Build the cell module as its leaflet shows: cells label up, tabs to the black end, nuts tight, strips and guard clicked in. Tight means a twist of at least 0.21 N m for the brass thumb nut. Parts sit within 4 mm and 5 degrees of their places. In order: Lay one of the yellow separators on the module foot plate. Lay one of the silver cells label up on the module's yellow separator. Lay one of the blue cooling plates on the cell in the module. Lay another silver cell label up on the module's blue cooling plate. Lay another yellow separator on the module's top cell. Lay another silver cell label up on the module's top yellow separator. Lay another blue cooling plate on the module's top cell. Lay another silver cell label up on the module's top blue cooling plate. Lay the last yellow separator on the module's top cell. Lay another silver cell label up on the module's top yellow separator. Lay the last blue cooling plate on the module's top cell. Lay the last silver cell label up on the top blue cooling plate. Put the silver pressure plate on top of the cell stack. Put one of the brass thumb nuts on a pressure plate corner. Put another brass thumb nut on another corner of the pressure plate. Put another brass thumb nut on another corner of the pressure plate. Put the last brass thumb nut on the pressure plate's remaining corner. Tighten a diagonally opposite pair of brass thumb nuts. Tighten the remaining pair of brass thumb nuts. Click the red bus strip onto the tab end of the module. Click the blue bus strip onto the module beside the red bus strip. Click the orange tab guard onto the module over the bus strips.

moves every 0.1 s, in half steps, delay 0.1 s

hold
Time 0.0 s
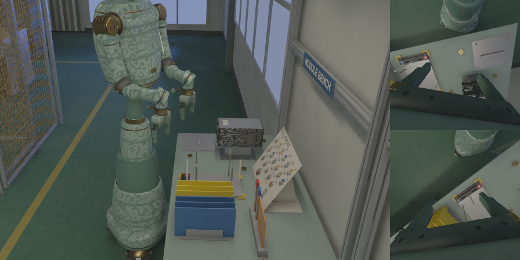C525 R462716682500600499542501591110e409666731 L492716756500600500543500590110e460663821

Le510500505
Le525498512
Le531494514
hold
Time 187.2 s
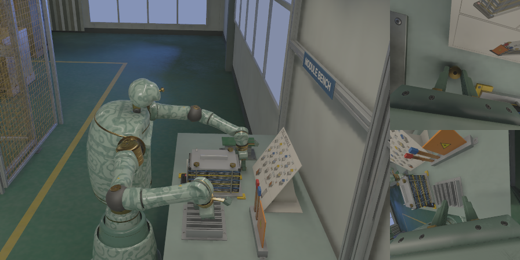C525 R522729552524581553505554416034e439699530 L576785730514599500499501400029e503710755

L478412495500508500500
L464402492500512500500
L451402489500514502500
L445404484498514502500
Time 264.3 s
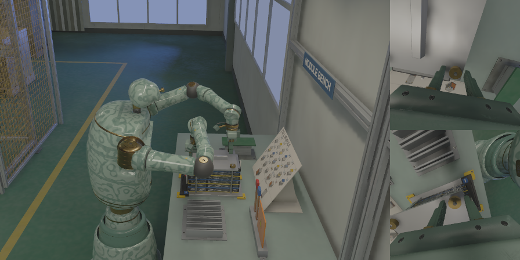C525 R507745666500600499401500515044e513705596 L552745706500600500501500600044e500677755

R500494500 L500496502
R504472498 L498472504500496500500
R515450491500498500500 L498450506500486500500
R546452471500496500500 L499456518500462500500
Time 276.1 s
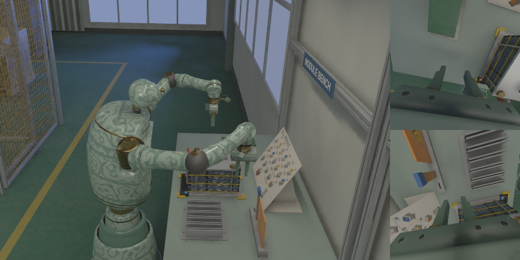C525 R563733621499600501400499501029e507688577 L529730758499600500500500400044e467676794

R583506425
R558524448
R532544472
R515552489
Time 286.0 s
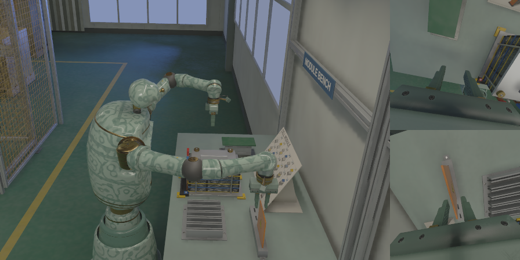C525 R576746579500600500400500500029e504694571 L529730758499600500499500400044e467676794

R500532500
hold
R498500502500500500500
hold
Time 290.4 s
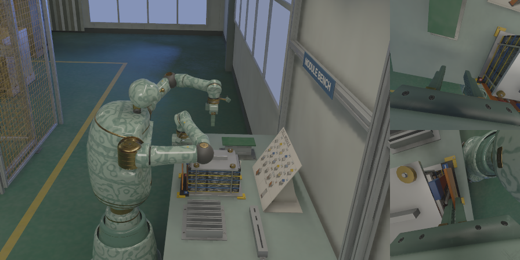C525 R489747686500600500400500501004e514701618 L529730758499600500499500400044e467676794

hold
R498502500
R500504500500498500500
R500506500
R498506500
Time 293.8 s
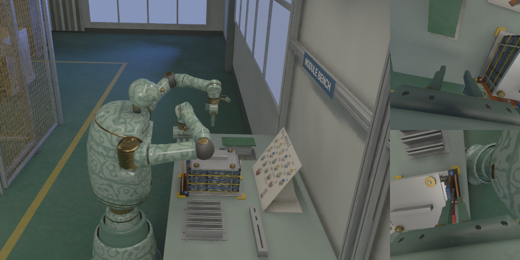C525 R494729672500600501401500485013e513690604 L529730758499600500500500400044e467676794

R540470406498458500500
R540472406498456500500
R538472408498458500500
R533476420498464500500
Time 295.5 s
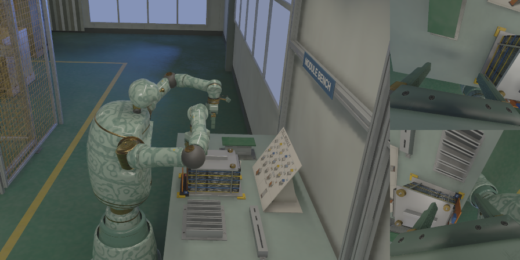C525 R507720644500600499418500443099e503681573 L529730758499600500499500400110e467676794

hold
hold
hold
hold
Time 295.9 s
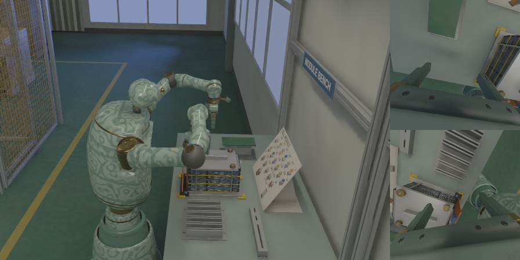C525 R507720644500600499418500443110e503681573 L529730758499600500499500400110e467676794

hold
hold
hold
hold
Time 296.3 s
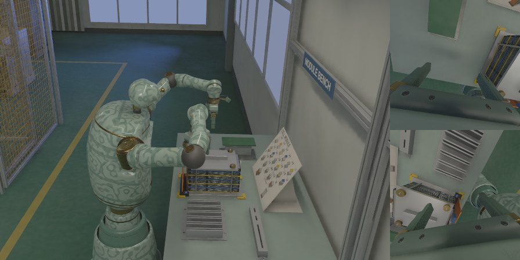C525 R507720644500600499418500443110e503681573 L529730758499600500499500400110e467676794

done
